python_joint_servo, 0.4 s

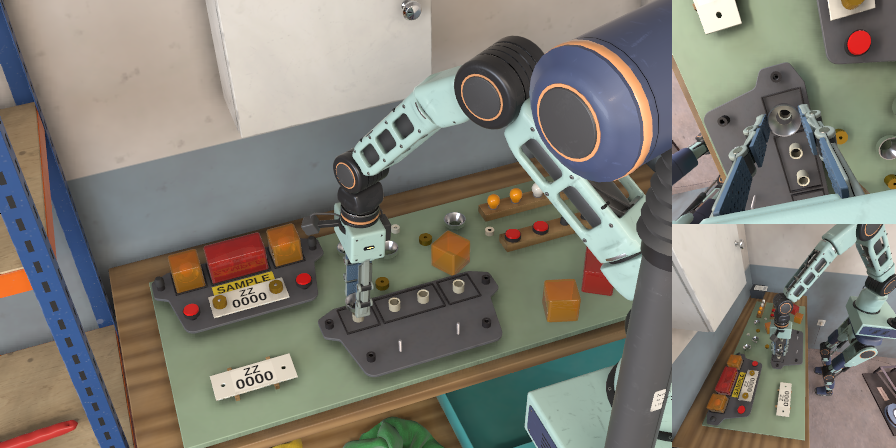R joints -29 45 0 95 6 38 114, 498 283 91, 1 9 -100, 100 1 1, 43. Torso joints 428. Base. Camera -565 561 1187, 74 -18 -64, -30 -95 -8
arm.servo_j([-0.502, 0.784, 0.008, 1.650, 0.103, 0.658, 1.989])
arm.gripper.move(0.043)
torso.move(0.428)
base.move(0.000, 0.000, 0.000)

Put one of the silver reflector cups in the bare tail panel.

arm.servo_j([-0.505, 0.800, 0.006, 1.643, 0.102, 0.649, 1.988])
arm.gripper.move(0.039)
